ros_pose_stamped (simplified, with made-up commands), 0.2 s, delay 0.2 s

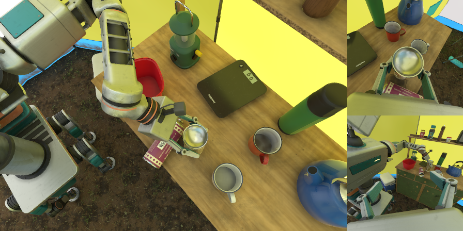R 467 -99 384, -37 88 -29, 84 45 29, 144. L 561 594 145, 59 32 -74, 47 -88 -1, 66. Camera 637 492 741, -29 17 -94, 66 75 -7
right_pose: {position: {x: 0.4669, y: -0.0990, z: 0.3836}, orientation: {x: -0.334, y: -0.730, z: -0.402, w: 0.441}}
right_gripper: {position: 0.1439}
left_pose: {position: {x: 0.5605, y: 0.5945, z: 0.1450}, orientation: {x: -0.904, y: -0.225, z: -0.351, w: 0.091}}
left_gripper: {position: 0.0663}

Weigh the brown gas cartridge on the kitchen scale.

right_pose: {position: {x: 0.4671, y: -0.0989, z: 0.3832}, orientation: {x: -0.334, y: -0.730, z: -0.402, w: 0.441}}
left_pose: {position: {x: 0.5322, y: 0.7120, z: 0.1634}, orientation: {x: -0.883, y: -0.294, z: -0.345, w: 0.123}}
left_gripper: {position: 0.0567}
